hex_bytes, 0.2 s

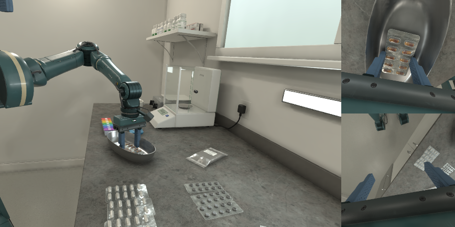R -297 -62 315, 0 100 0, 46 0 89, 110. L -127 329 714, 0 100 1, -72 1 -70, 53. Camera 350, 2 26 97, 100 -8 0

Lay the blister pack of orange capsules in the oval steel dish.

80080080080080080000080080881D80080280A621
